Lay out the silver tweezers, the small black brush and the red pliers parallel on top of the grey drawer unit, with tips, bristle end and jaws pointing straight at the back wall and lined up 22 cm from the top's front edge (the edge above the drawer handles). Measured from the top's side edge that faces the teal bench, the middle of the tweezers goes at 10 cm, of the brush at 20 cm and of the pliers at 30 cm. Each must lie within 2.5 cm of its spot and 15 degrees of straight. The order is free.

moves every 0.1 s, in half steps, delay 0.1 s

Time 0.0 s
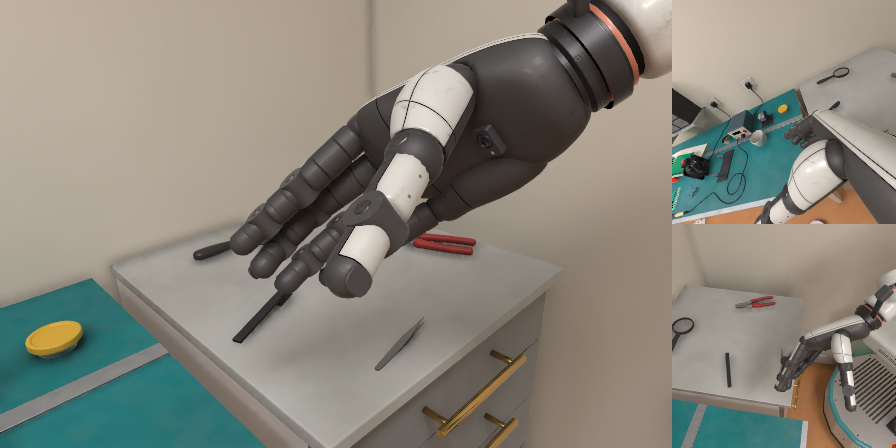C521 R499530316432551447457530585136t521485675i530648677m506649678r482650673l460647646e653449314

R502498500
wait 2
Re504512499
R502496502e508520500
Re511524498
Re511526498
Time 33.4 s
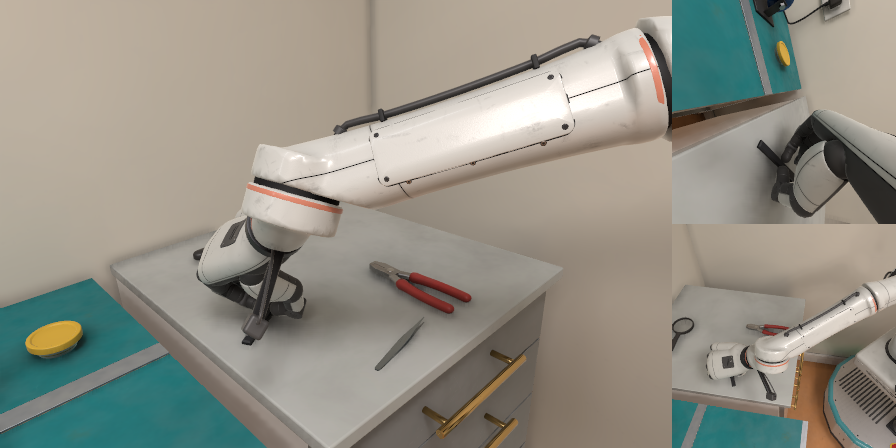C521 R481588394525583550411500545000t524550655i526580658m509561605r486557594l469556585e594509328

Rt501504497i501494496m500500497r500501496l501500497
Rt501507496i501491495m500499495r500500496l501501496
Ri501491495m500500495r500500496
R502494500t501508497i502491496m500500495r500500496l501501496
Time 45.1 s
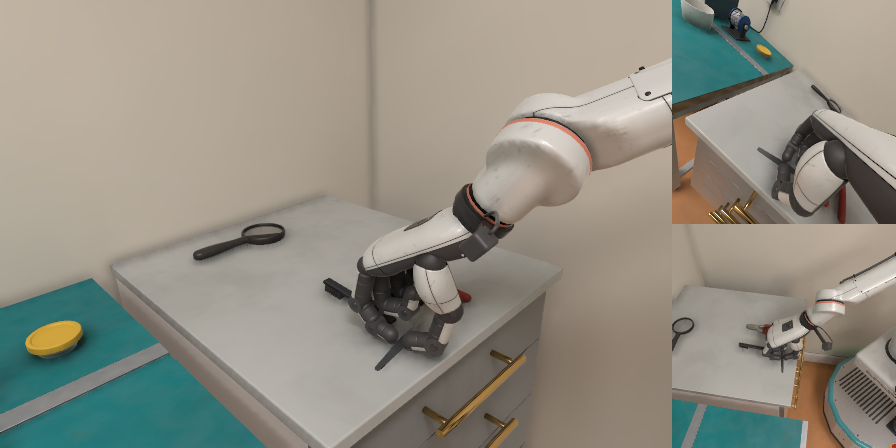C521 R523591374500600500420500560000t525552652i526582654m509561599r486557589l470556580e640489319

Rt500501502i500498502
Rt500504501i500496501
Rt499505500i500495500
Rt499504500i500495500
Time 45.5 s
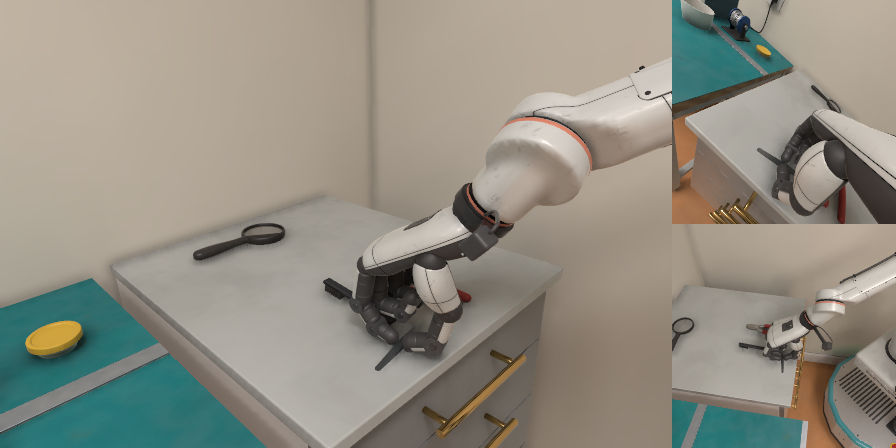C521 R523591374500600500420500560000t524554655i526579657m509562605r486557594l470555585e640489319

Rt500501499i500499499
Rt501502498i501498498m500500497r500500498l501500498
Rm500500495r500500496l501500496
R500492500t501503499i501496499r500500496
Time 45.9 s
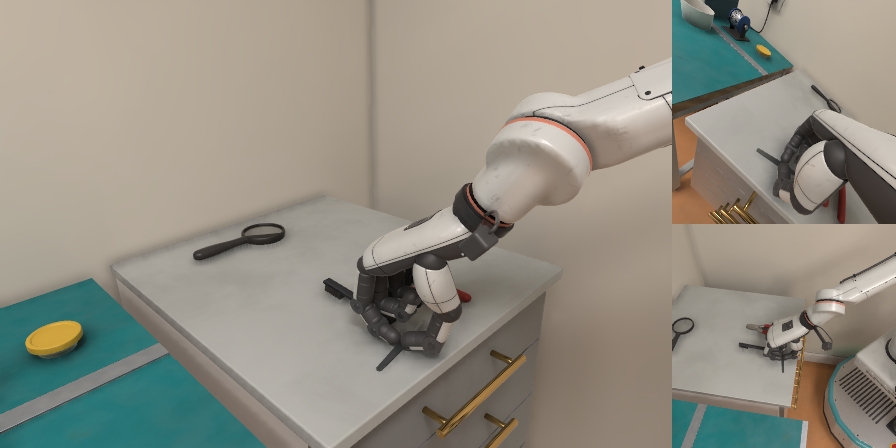C521 R523591374500600500420500560000t524556654i527578656m509562604r486557592l470555584e640489319

R500484500i500497499m500500496r500501496l500501497
R502472500l500501498
R502466500m500500498r500501498l500501498
R500464500502502500500
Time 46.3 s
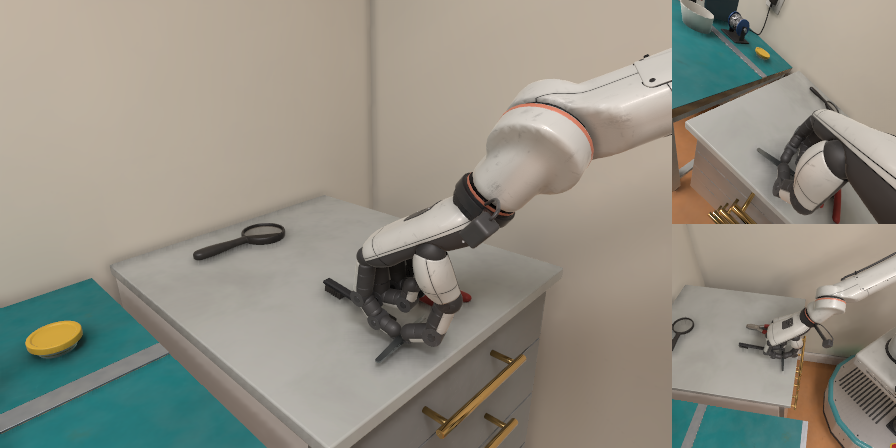C521 R523586374500600500420500560000t524556654i526577656m509562599r486558588l470557579e642489318

R500470500
R502482500500500500500
hold
hold
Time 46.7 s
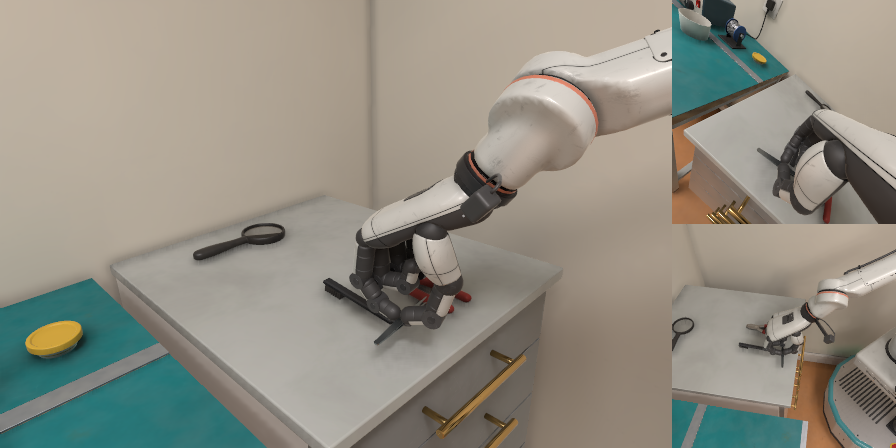C521 R523582374500600500420500560000t524556654i526577656m509562598r486558587l469557579e643489317

R500498500
R498496502500496500500
R493496503500488500500
R485494503500478500500
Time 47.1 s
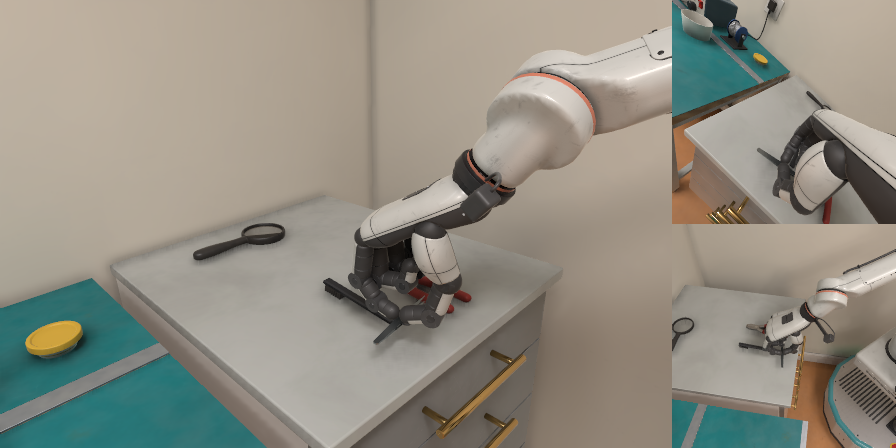C521 R522582374500600500418500557000t524556654i526577656m509562598r486558587l469557579e642489318

R476494505500470500500
R472494508500462500500
R469496510500458502500
R465498509498454502500
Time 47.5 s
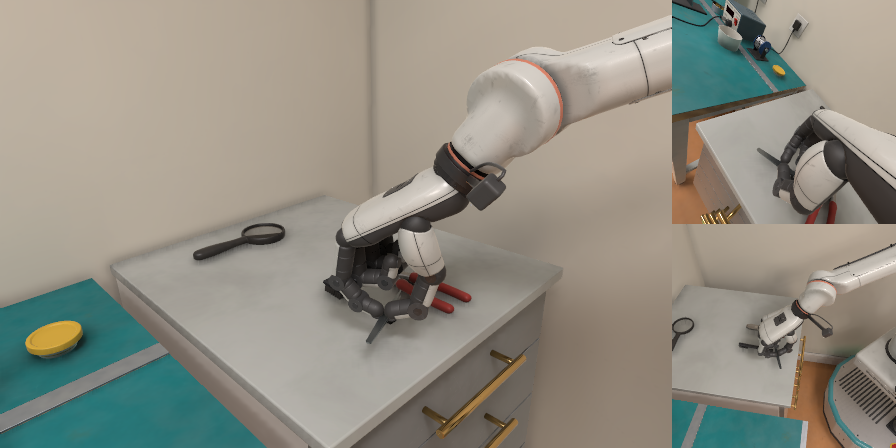C521 R516581376501600501405500532000t524556654i526577656m509562598r486558587l469557579e636490322

R461500510498452502500
R459500510498450502500
R459498510498448502500
R459500510498446502500
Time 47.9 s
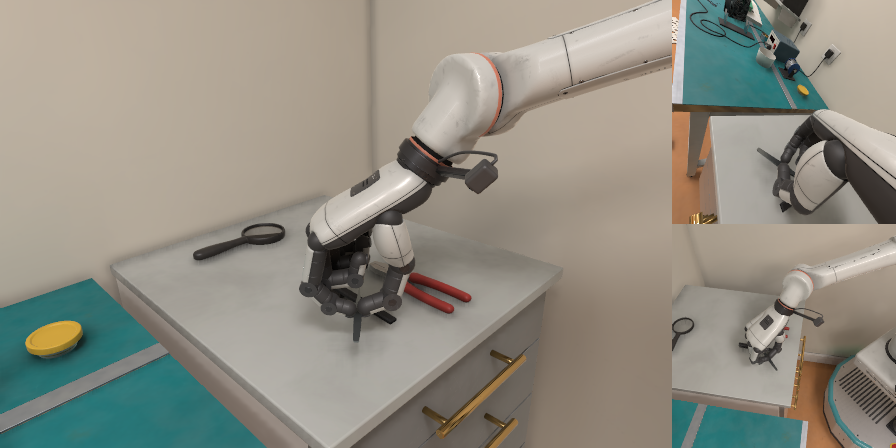C521 R508581377501600501400501500000t524556654i526577656m509562598r486558587l469557579e628493328

R459500508498446502500
R459504508498448502500
R459508508498448500500
R462516506498450500500
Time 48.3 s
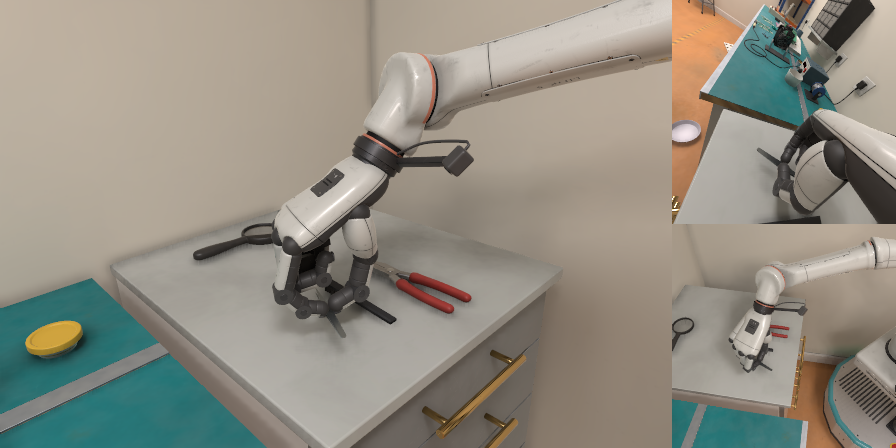C521 R499581379500600500408500460000t524556654i526577656m509562598r486558587l469557579e614500338

R464522505498456500500
R472526504498466500500
R481530502498476500500
R492526500500486502500
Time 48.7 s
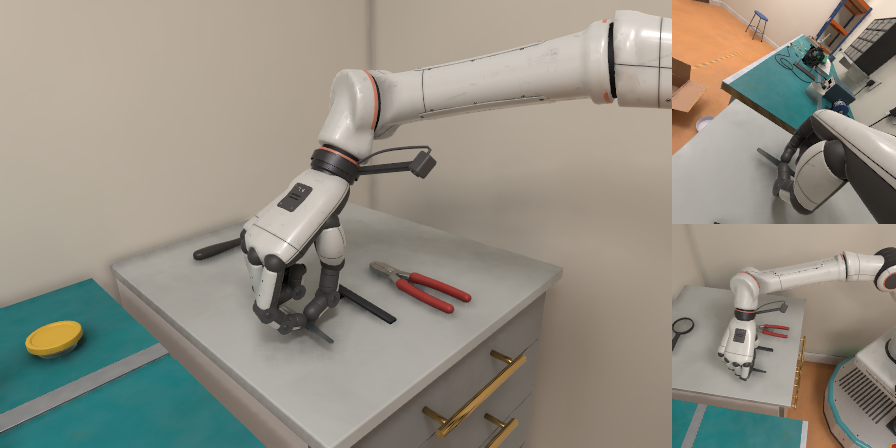C521 R491587380500600500426500433000t524556654i526577656m509562598r486558587l469557579e598514349

R498522500500494502500
R500514500
R502510500t501503499
R502508498t500501500i500499500
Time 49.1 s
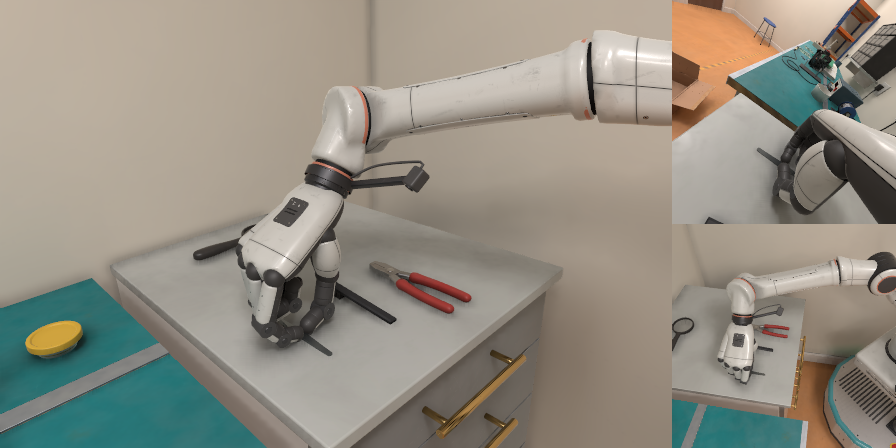C521 R491590380499600500428499431000t524556654i526577656m509562598r486558587l469557579e597516350

R502508498t500500501i500500501
Rt500499500i500501500
Rt500498500i500502500
Rt500497500i499503500
Rt500495501i499505501
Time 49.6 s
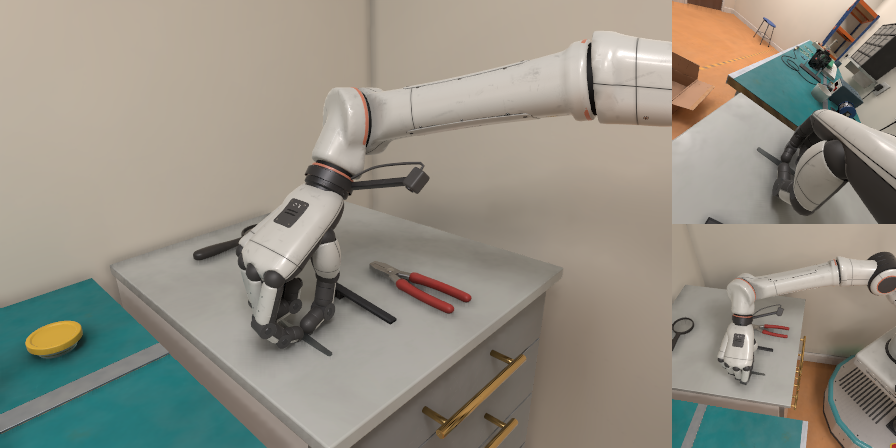C521 R491591380499600500427499431000t524554653i527578654m509562598r486558587l469557579e597516350

R502506498t500492501i498509502m500500503r500500503l500500502
Rt500491502i498509502m500499504
Rt500493502i499509503m500499505r500500503l500500502
Rt500495502i499507503m500500503r500500503l500500502
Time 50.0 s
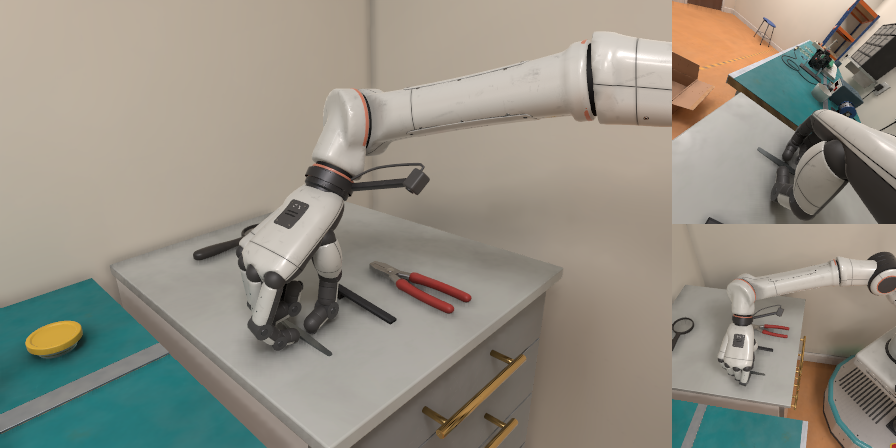C521 R491591380499600500428499431003t524548653i526584654m509562602r486558590l469557581e597516350

Ri499506503m499500503r500500503l500500502
Rt500497502i499505504
Rt500500501i499504502r500499502l501499502
Rt500504500i499500501m500500499r500500499l501499500
Rt500507498i500497499m500500497r500500497l501500498
R500498498t500505499i500498500
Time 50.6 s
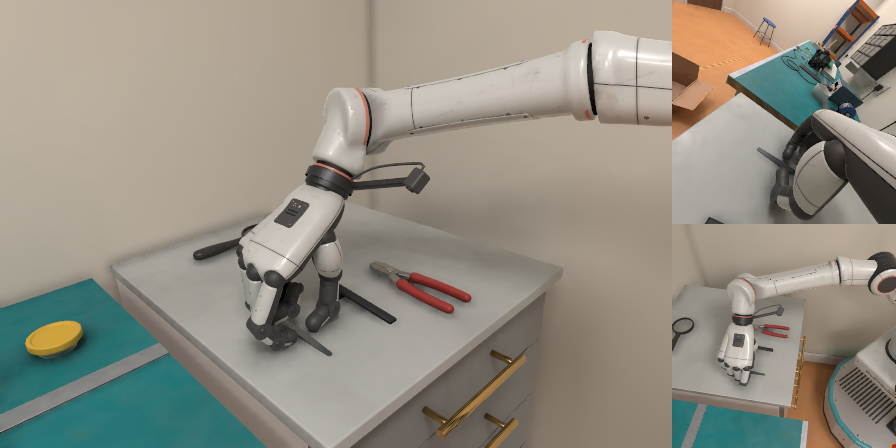C521 R491591380499600500428499431006t524547654i525586655m509561605r486557593l470556584e597516350

R502486500t501500500i500500501m500500499r500500499l501500500
R502464500t500490502i499508502m500500502r500500502l500500502
R504440499502500502500t499483503i498514501m500501503r500500503
R509430496503500507500t497481505i497517505l500499502
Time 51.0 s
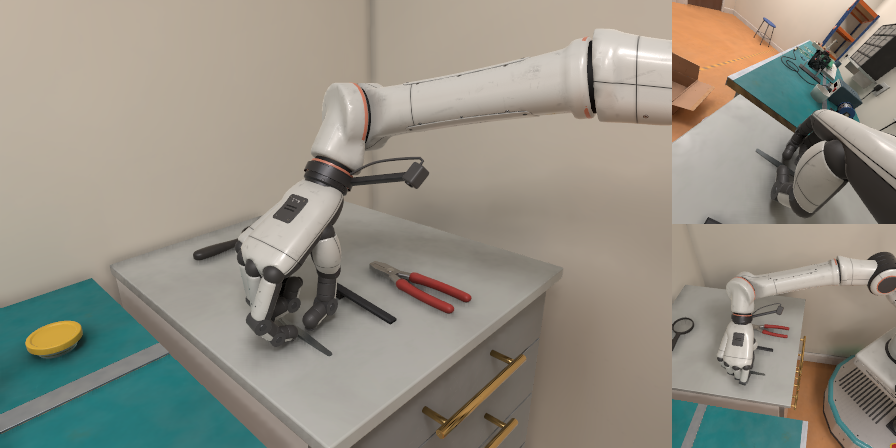C521 R491588380499600500427499431004t525549654i525587656m509561603r486557591l470556583e597516350

R516426493506500511500t495483513i497517515
R523428491510500519500t497485518i498513519
R530428486512500527500t501485515i500511513
R536434485514500532500t502482508i500512506
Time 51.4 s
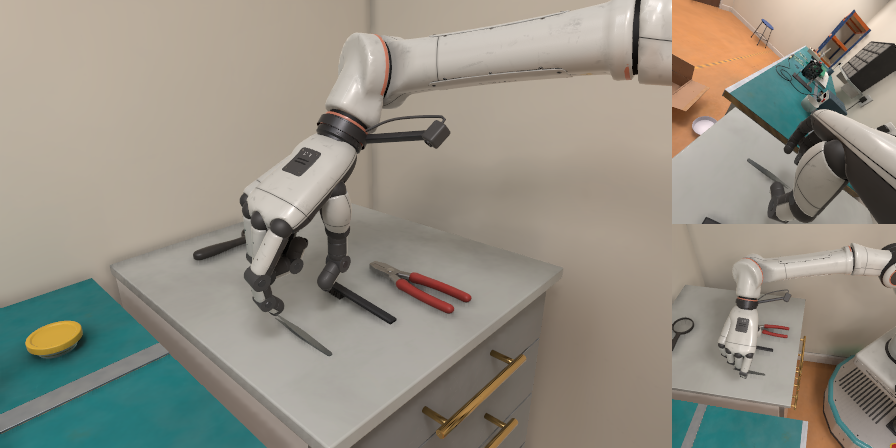C521 R494571379488599505428495431043t520522672i521611674m509562605r486557594l470555585e609504342

R536444485514500532500t502483503i500519502
R536462485512500529500t500482501i500520501
R536482485512500529500t500482500i500520500
R534496485512500529500t499485499i500516498
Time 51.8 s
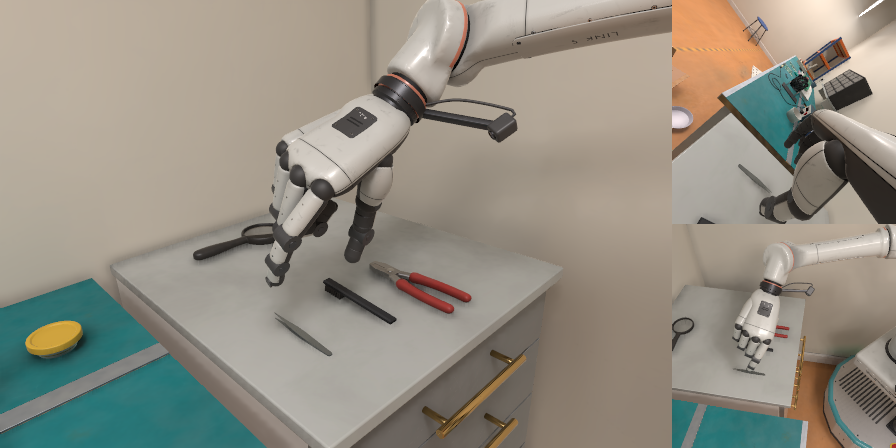C521 R500560376464592515430484430077t522500677i522634678m509562605r486557594l470555585e627494331

R534500487512500527500t499488498i500511498
R526500491510500521500
R518500494507500514500
R509500496503500507500
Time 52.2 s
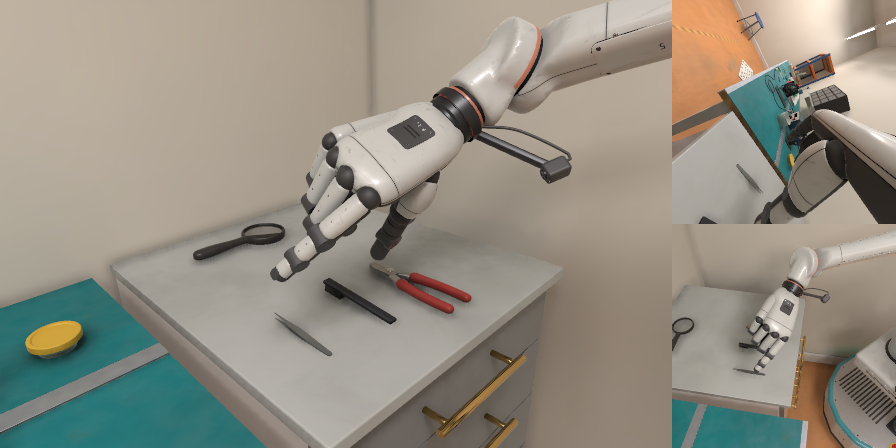C521 R505559375448582522434477429099t521485675i521649676m509562605r486557594l470555585e637490324

hold
hold
hold
hold
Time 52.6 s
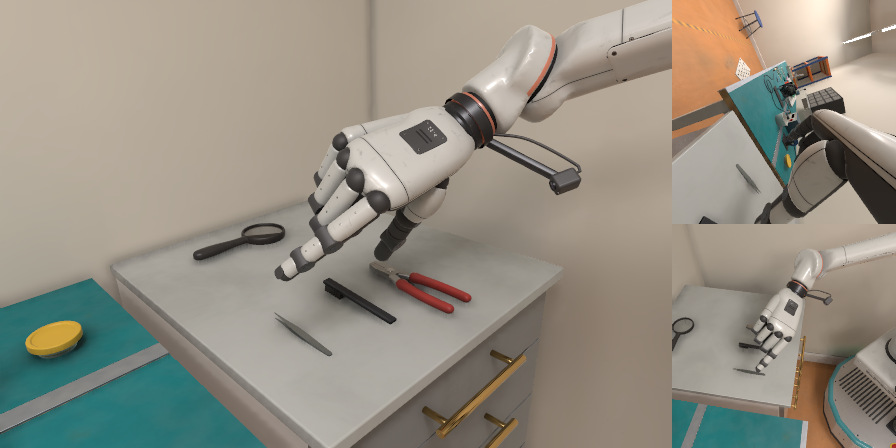C521 R505559374446581523434476429100t521485675i521649676m509562605r486557594l470555585e637490324

hold
hold
hold
hold
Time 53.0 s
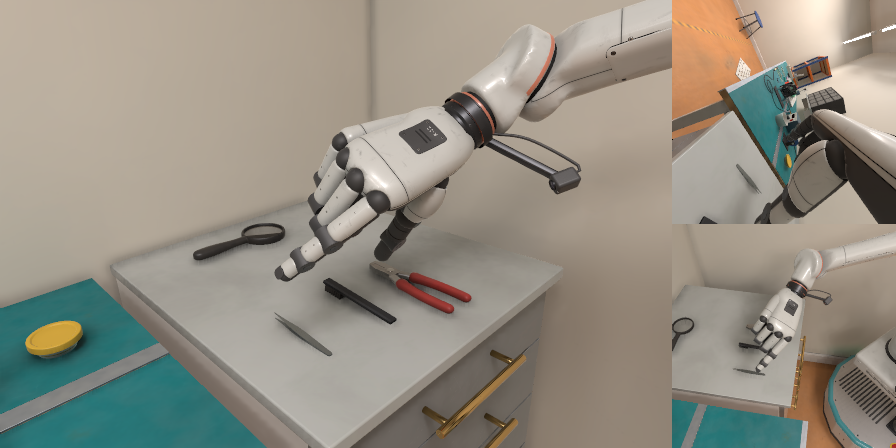C521 R505559374446581523434476429100t521485675i521649676m509562605r486557594l470555585e637490324

hold
hold
hold
hold
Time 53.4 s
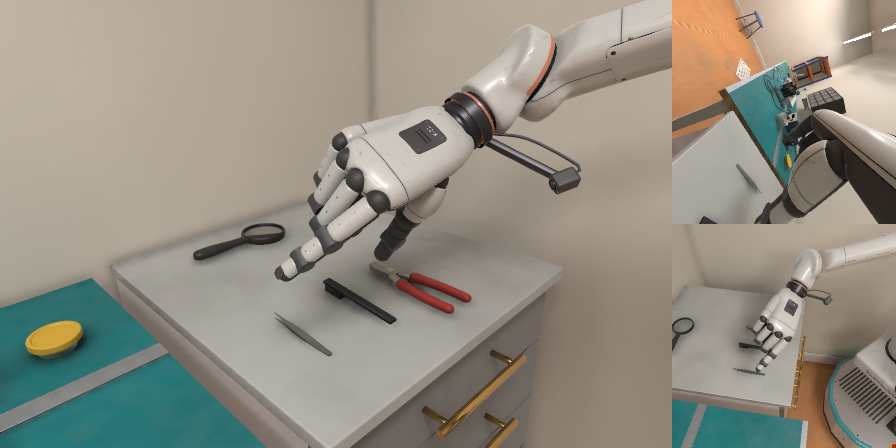C521 R505559374446581523434476429100t521485675i521649676m509562605r486557594l470555585e637490324

done
